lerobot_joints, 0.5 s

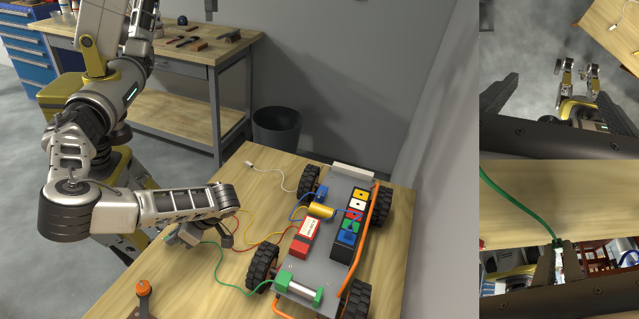R joints 109 64 -128 104 -59 98 -139, 281 -320 37, -65 9 -75, -13 -99 0, 12. L joints -9 146 45 83 147 -113 34, 322 243 440, 0 0 -100, 0 -100 0, 110. Torso joints 376. Base. Camera 488 -811 669, -6 79 -61, 100 7 0
{"right_j1.pos": 108.5, "right_j2.pos": 63.9, "right_j3.pos": -128.0, "right_j4.pos": 104.2, "right_j5.pos": -59.2, "right_j6.pos": 98.3, "right_j7.pos": -139.0, "right_grip.pos": 11, "left_j1.pos": -8.5, "left_j2.pos": 145.7, "left_j3.pos": 45.5, "left_j4.pos": 82.5, "left_j5.pos": 147.3, "left_j6.pos": -113.4, "left_j7.pos": 33.8, "left_grip.pos": 100, "t1.pos": 375.7, "forward.pos": 0.0, "left.pos": 0.0, "turn_left.pos": 0.0}

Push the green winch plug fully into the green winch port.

{"right_j1.pos": 124.2, "right_j2.pos": 70.9, "right_j3.pos": -117.3, "right_j4.pos": 108.5, "right_j5.pos": -62.7, "right_j6.pos": 105.8, "right_j7.pos": -131.0, "right_grip.pos": 0, "left_j1.pos": -8.6, "left_j2.pos": 145.7, "left_j3.pos": 45.5, "left_j4.pos": 82.5, "left_j5.pos": 147.3, "left_j6.pos": -113.4, "left_j7.pos": 33.8, "left_grip.pos": 100, "t1.pos": 375.8, "forward.pos": -0.1, "left.pos": 0.1, "turn_left.pos": 0.0}
